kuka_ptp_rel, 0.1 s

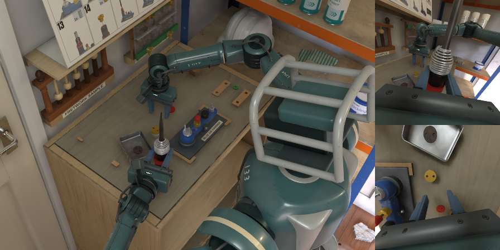R joints 97 25 -108 70 -78 78 -61, 565 -158 951, -1 0 -100, 97 24 -1, 46. L joints 81 66 -100 133 44 6 31, 386 44 1089, 32 -94 -9, -95 -32 0, 35. Torso joints 418. Base. Camera -99 639 2101, 37 -54 -76, -80 -60 4

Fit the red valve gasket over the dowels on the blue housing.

R: PTP_REL {A1 -0.37, A2 1.48, A3 0.05, A4 -0.51, A5 -0.19, A6 0.03, A7 -3.34}
L: PTP_REL {A1 0.04, A2 0.01, A3 -0.05, A4 -0.02, A5 -0.02, A6 0.04, A7 0.02}
L: GRIP(25.7)
